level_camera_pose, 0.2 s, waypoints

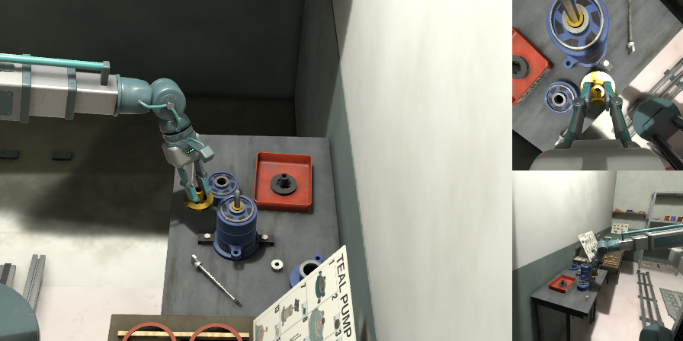R -80 1183 1027, 28 92 -29, -72 0 -69, 19. Base. Camera 1252, 3 73 68, 100 -4 0
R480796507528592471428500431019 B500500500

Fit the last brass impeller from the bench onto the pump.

R483781505528591471428500431000
